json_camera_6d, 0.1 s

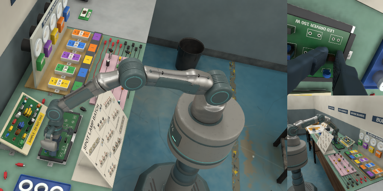R -426 270 1711, -18 83 52, -10 51 -85, 16. Base. Camera 1523, 15 -67 -73
{"arm": {"position": [-0.426, 0.270, 1.711], "rotation": [0.979, 0.206, 0.009, -0.100, 0.511, -0.854], "gripper": 0.016}, "base": [0.000, 0.000, 0.000]}

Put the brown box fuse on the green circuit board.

{"arm": {"position": [-0.421, 0.244, 1.690], "rotation": [0.977, 0.212, 0.003, -0.108, 0.509, -0.854], "gripper": 0.016}, "base": [0.000, 0.000, 0.000]}
